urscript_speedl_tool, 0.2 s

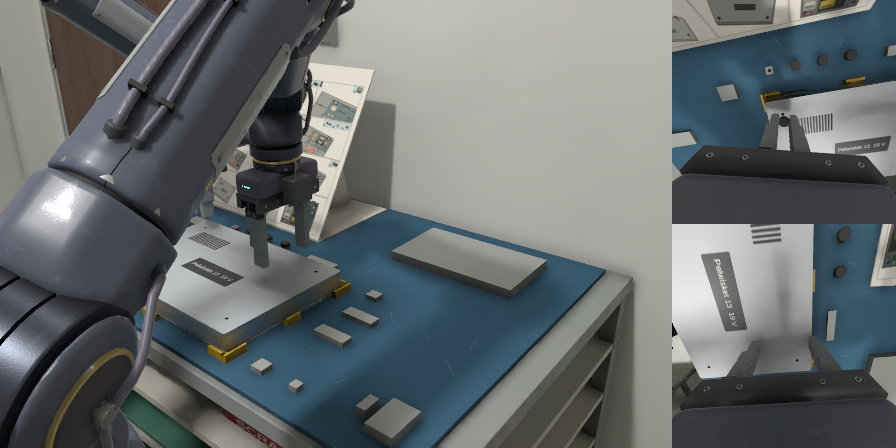R -81 361 776, 0 100 1, 66 -1 75, 70. L -221 357 925, 1 100 0, 56 0 -83, 14. Base. Camera 431, -1 39 92, 100 2 0

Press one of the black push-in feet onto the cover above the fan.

speedl(in_tool([0.000, 0.002, 0.001, 0.00, 0.00, 0.00]), a=5) # right
rq_move(94) # right
speedl(in_tool([-0.006, 0.001, 0.001, 0.00, 0.00, 0.00]), a=5) # left
rq_move(255) # left
set_base([0.000, 0.000, 0.00])
